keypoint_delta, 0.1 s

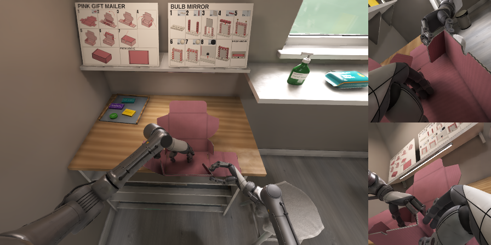R 129 686 357, -93 33 13, 0 -36 93, 23, tips 15 30 134, 25 69 135, 6 71 135, -11 71 131. L -16 714 447, 1 100 1, -99 1 -12, 58, tips 13 -13 134, 25 -88 136, 6 -87 135, -11 -89 132. Base. Head 2 45. Camera 1492, 0 70 71, 100 0 0

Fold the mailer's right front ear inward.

R468500500500503496500499505t500499500i501502500m500501499r500500500 L497511499493499497502500498t500503500i501501500m500501500r500500500 B500500500
